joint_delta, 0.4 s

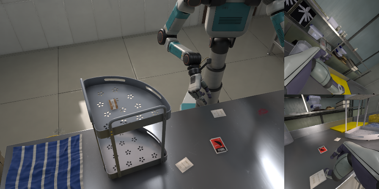R joints -21 21 -13 132 0 -48 75, 393 -122 92, 40 61 -68, 85 -52 4, 18, tips 15 22 122, 15 73 123, 6 36 87, -9 31 79, -18 32 70. L joints 41 19 5 119 44 -75 85, 580 168 517, 45 -89 -8, -89 -45 6, 93, tips 15 10 122, 21 -103 119, 4 -105 123, -13 -106 119, -28 -101 98. Torso joints 524. Camera 1268 -378 1003, -70 -5 -71, -5 100 -3

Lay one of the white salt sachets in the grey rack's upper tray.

R477460453458432525502501t500500500i500500500m500500499r500500499l500500501 L502499498498499501500500
